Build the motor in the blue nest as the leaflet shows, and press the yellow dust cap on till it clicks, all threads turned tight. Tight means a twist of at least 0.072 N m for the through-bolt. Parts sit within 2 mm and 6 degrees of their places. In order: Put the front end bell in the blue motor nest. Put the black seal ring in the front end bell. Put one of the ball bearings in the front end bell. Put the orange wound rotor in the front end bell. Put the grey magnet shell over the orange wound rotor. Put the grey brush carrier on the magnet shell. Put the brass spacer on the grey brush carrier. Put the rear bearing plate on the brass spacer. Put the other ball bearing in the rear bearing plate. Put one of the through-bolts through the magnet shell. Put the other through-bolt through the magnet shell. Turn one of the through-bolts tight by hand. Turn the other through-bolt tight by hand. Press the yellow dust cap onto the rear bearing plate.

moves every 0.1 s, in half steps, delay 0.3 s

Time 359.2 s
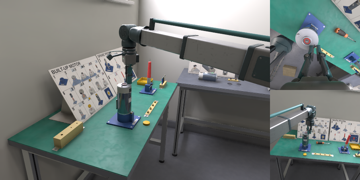C520 R494569480500600500468500595009e512515462

R492500508500356500500
R492500508500346500500
R489500505500344500500
R488500503500344500500
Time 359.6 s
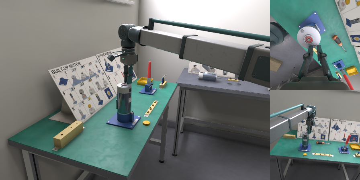C520 R493569480500600500432500574013e511515463

R487500499500344500500
R489500499500370500495
R493500498500418500500
R498500501500488500500
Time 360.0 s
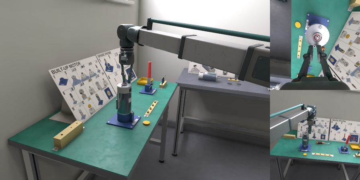C520 R491569481500600500401500484013e509515464

R504500501500560500500
R509500502500614500500
R511500501500642500500
R512500497500652500500
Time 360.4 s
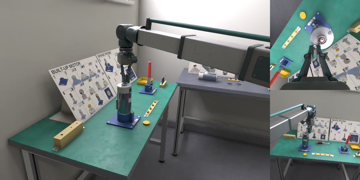C520 R491569481500600500410500457009e508515463

R511500495500656500500
R509500494500656500500
R508500490500656500500
R502500493500604500504
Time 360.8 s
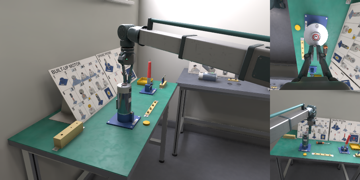C520 R493569481500600500409500542009e510515463

R498500499500510500500
R493500506498422501500
R494500508498370501500
R492500508500350500500
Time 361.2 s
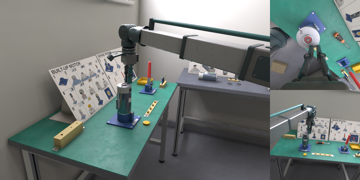C520 R494569480500600500452500588012e511515462

R489500505500346500500
R488500501500344500500
R487500499500344500500
R491500498500370500495
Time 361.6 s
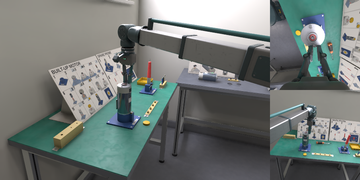C520 R492569481500600500404500527013e510515464

R493500498500418500500
R498500501500488500500
R504500501500560500500
R509500502500614500500
